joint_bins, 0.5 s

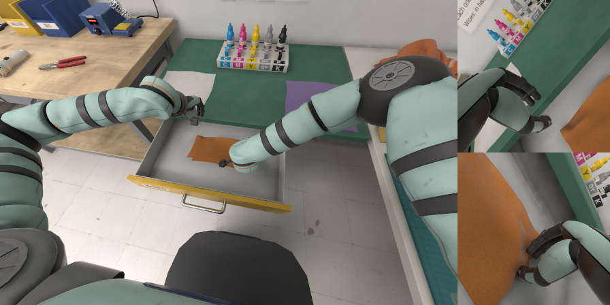R joints 113 17 -120 99 -153 78 -81, 502 11 710, 6 -17 -98, 100 8 5, 21, tips 13 23 103, 18 56 104, 3 58 104. L joints 68 71 -54 125 71 -85 90, 534 196 852, 6 -1 -100, -99 13 -6, 27, tips 13 -19 104, 18 -59 105, 3 -59 105. Torso joints 151. Base. Head 10 46. Camera 199 16 1244, 48 12 -87, 17 -98 -4

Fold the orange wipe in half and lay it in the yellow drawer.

127 126 129 122 135 130 126 118 127 119 129 128 137 129 128 135 129 128 128 128 128 128 128 128 85 128 128 128 128 128 128 128 128 128 128 128 128 128 128 128
